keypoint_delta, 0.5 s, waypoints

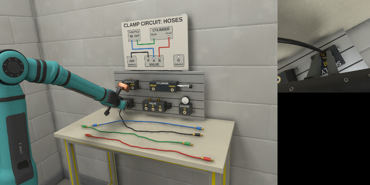R -132 433 1332, 28 52 81, -84 -27 47, 15. Camera 500, -2 25 97, 100 7 0

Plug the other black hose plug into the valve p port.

R500486486510502496491495507
